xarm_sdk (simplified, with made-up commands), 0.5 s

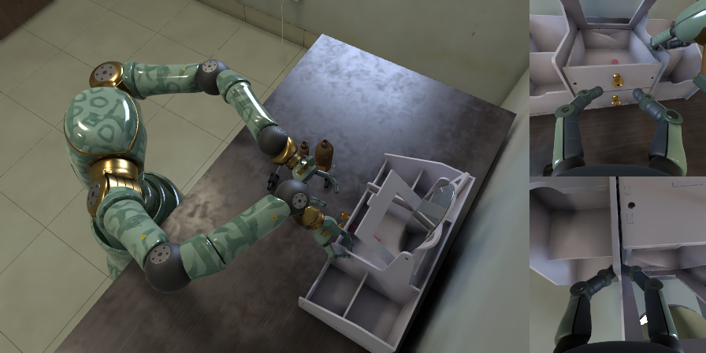R 556 -390 127, 54 -52 -66, 69 72 0, 0, tips 0 -4 95, 0 5 96. L 552 -261 124, 55 -77 -31, -81 -58 0, 30, tips 0 21 96, 0 -20 96. Camera 396 -621 918, 3 48 -87, 98 -18 -6
right.set_servo_cartesian([555.6, -390.4, 126.8, 180.0, 48.5, 136.4])
right.set_gripper_position(0)
right.move_thumb(0.0, -3.7, 94.8)
right.move_index(0.0, 4.8, 95.7)
left.set_servo_cartesian([551.6, -260.6, 124.1, 179.9, -72.1, -54.2])
left.set_gripper_position(304)
left.move_thumb(0.0, 20.8, 96.1)
left.move_index(0.0, -19.9, 96.2)

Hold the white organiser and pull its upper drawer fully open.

right.set_servo_cartesian([546.8, -383.2, 127.3, 179.8, 48.4, 134.4])
right.move_thumb(0.0, 25.1, 66.0)
right.move_index(0.0, -31.4, 48.1)
left.set_servo_cartesian([552.6, -272.5, 112.7, 180.0, -72.1, -54.3])
left.set_gripper_position(323)
left.move_thumb(0.0, 21.4, 96.2)
left.move_index(0.0, -21.3, 96.3)
